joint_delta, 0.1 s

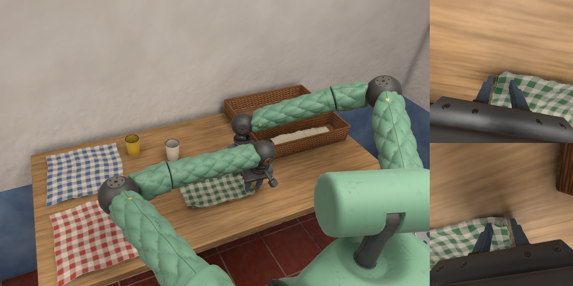R joints 110 40 -122 106 -70 72 66, 724 -176 26, -18 3 -98, -15 -99 0, 38. L joints 86 15 -91 112 75 -89 88, 624 -161 25, 17 -3 -98, 16 99 0, 35. Torso joints 536. Base. Camera -130 466 1019, 67 -40 -63, -48 -87 4

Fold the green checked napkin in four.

R492500498500493493501500 L494499495498491504499500 B500500500
